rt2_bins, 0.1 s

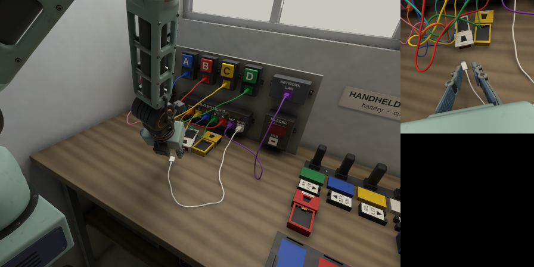R 478 -26 864, 56 22 -80, 37 -93 0, 29. Base. Camera -11 -394 1307, 75 42 -52, 53 -84 8

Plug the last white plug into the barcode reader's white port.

0 128 128 128 128 128 128 202 128 128 128
